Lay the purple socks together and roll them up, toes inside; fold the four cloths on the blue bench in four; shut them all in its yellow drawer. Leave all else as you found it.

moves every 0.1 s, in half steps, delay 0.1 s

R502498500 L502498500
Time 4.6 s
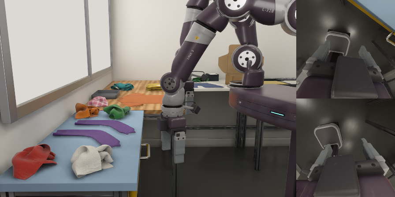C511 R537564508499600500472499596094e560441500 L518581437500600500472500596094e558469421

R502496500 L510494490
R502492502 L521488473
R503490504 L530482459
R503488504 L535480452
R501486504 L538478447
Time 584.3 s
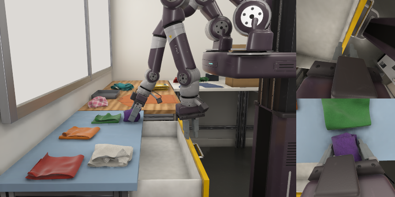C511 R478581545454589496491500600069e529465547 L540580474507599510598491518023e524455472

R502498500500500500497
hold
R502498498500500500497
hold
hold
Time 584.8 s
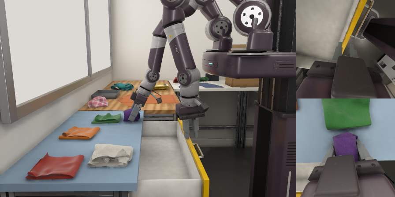C511 R478581545454589496491500600063e529465546 L540580474507599510598491518023e524455472

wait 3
R500498500500500500494
hold
R502498500
R502498500500500502494
hold
R502498500500500500496
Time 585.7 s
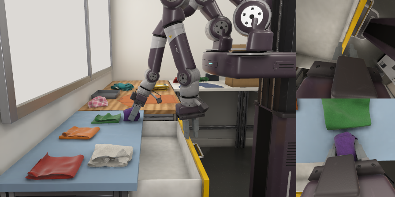C511 R478581545453588496491500600052e529465547 L540580474507599510598491518023e524455472

hold
hold
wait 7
R502494498
R504488498
R504484500
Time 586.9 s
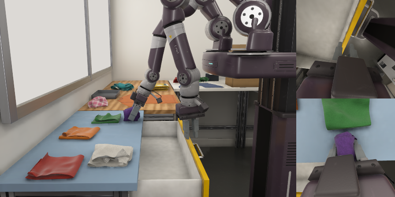C511 R478580545453588496491500600048e529464547 L540580474507599510598491518023e524455472

R504480500
R504480500
R504480498
R504484498
R502488500
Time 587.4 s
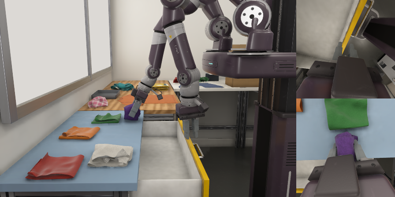C511 R479575545453588496491500600048e531459546 L540580474507599510598491518023e524455472

hold
hold
hold
hold
R502498498500500502494
hold
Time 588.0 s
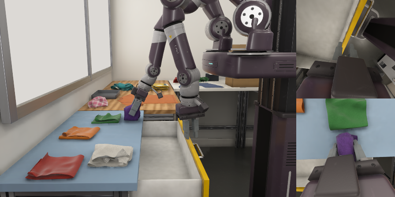C511 R479574545453588496491500600041e531459546 L540580474507599510598491518023e524455472

R502498500500500500500
hold
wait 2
R506488498
R510478498
R518472498
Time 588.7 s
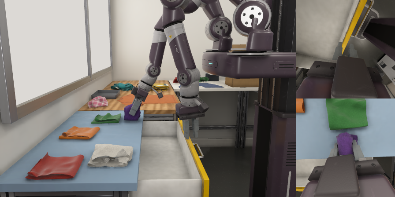C511 R479573545453588496491500600042e532457546 L540580474507599510598491518023e524455472

R524472498
R532478497500502500500
R536484497500504500500e510480498
R540492497
R540496497500504500500
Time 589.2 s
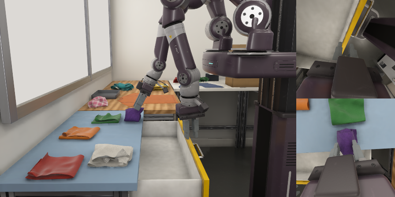C511 R487567544453588497493500600042e536450546 L540580474507599510598491518023e524455472

R542500497
R542498497500502500500
R540500495500504500500
R540504495
R540508497500502500500
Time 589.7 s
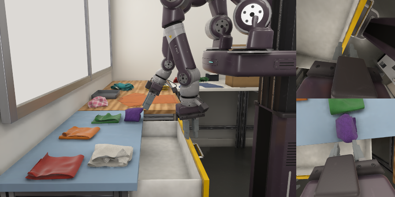C511 R498567543453588498496500600042e540449544 L540580474507599510598491518023e524455472

R542512497
R538516495500502500500
R536518495
R534518495
R534518495500502500500
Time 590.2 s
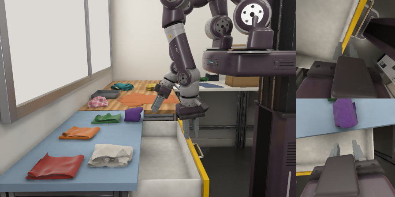C511 R508572542453588499497500600042e541453543 L540580474507599510598491518023e524455472

R528516497
R520510498
R510504498
hold
Re446502499
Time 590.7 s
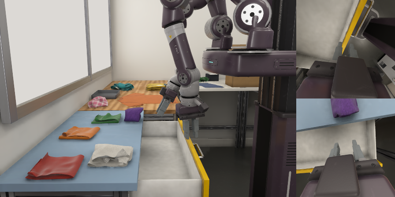C511 R513575542453588499498500600042e540455542 L540580474507599510598491518023e524455472

hold
hold
R490492500500500500540e492494502
R478486502500500500540
R466480505500498500540
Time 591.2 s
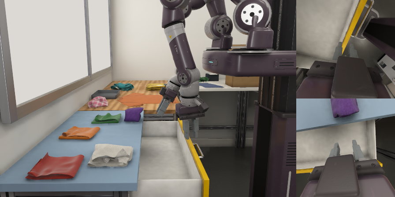C511 R511574542453588499498500600068e537454542 L540580474507599510598491518023e524455472

R460476507500498500512
R456476507
R454478505
R452482505500498500500
R452488505
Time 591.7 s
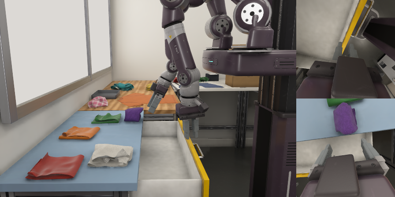C511 R499569543453588499497500600094e535449545 L540580474507599510598491518023e524455472

R452496505
R452502503
R452502501
R452504501
R460516503
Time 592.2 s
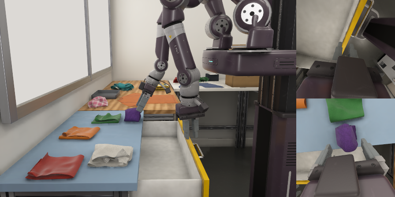C511 R485569544453589498496500600094e531451546 L540580474507599510598491518023e524455472

R468530503
R478540500e462538501 Le502500500
R488544500
R496536500
R500524500
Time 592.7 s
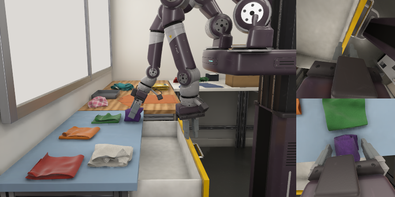C511 R478579545454589498496500600094e523461546 L539580474507599510598491518023e524455472

R500510500
hold
hold
hold
R502498500500500500497
hold
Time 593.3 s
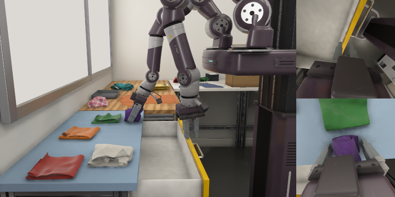C511 R478581545453588498496500600094e523463546 L540580474507599510598491518023e524455472

R502498498500500500497
hold
R502498500500500500497
hold
R502498500500500502497
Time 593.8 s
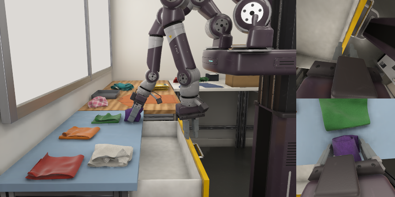C511 R478581545454589498496500600085e523463546 L540580474507599510598491518023e524455472

hold
R502498500500500500497
hold
R502498500500500500497
hold
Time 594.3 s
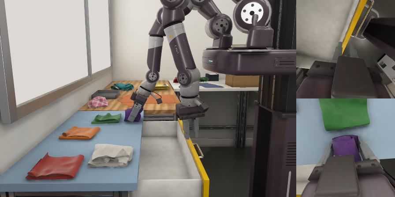C511 R478581545453588498496500600076e523463546 L540580474507599510598491518023e524455472

R502498498500500500497
hold
R500498500500500500497
hold
R502498500500500500497
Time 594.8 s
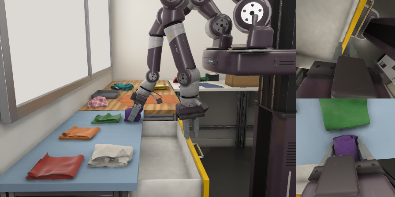C511 R478581545453588498496500600070e523463546 L540580474507599510598491518023e524455472

hold
R502498498500500500497
hold
R502498500500500500497
hold
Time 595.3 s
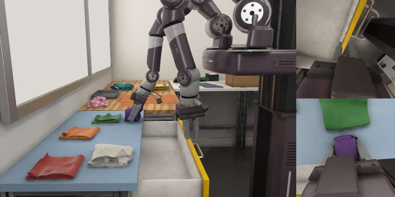C511 R478581545453588498496500600061e523463546 L540580474507599510598491518023e524455472

R502498500500500502497
hold
R500498500500500500497
hold
R502500500500500500497
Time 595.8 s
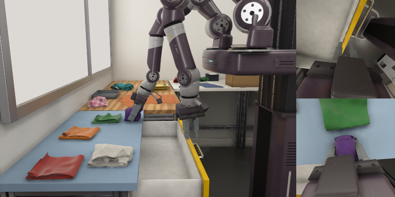C511 R478581545453588498496500600055e523463546 L540580474507599510598491518023e524455472

hold
R502498500500500500497
hold
R502498498500500500497
hold
